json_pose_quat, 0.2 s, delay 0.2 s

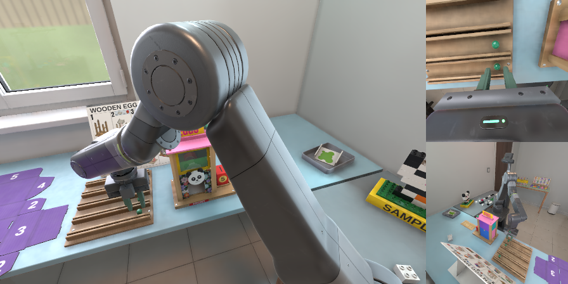R 486 373 812, 0 0 -100, -1 -100 0, 28. Base. Camera 21 242 1303, 81 -22 -54, -29 -96 -3
{"arm": {"position": [0.486, 0.373, 0.812], "rotation": [0.001, -1.000, 0.005, -0.001], "gripper": 0.028}, "base": [0.000, 0.000, 0.000]}

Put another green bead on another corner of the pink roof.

{"arm": {"position": [0.485, 0.373, 0.784], "rotation": [0.001, -1.000, 0.005, 0.000]}}
